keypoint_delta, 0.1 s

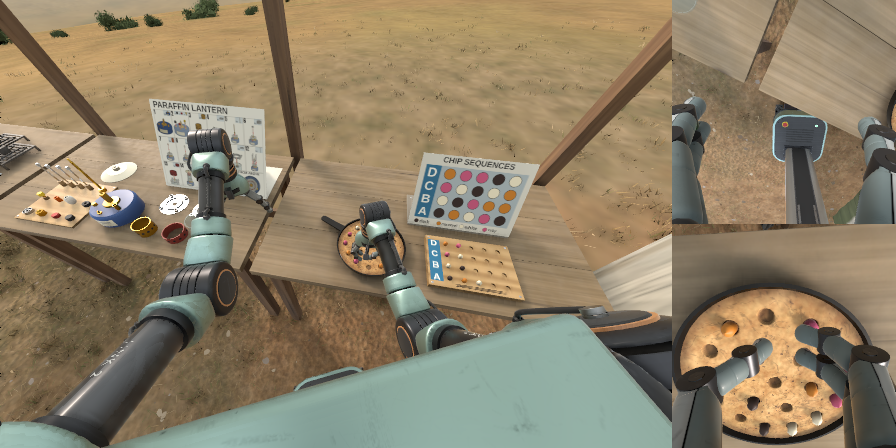R 108 714 402, 0 100 0, -98 0 18, 19, tips 0 -19 145, 12 17 147, -12 17 147. L -282 527 447, 0 100 0, 97 0 24, 126, tips 0 75 145, 12 -74 147, -12 -74 147. Base. Camera 793, 0 79 61, 100 0 0

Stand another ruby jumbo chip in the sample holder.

R475503505504500499495500501t500500500i500500500m500500500 L500500500 B500500500
